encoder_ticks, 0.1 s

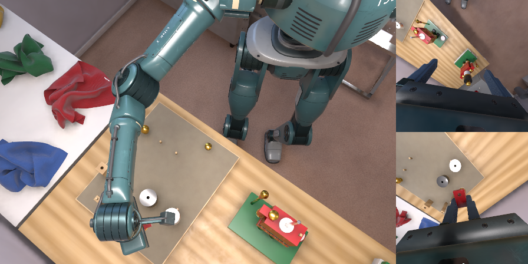R joints 58 39 -37 64 54 -105 73, 558 -389 987, -2 0 -100, 90 44 -2, 21. L joints 138 24 -125 65 -47 99 -150, 513 205 1315, 0 0 -100, 0 100 0, 110. Torso joints 477. Base. Camera 586 -240 1767, -34 -4 -94, -10 99 0
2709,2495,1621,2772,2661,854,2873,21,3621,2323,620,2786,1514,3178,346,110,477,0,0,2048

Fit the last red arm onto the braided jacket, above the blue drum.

2733,2436,1580,2772,2657,860,2746,11,3621,2323,620,2787,1514,3178,346,110,477,0,0,2048
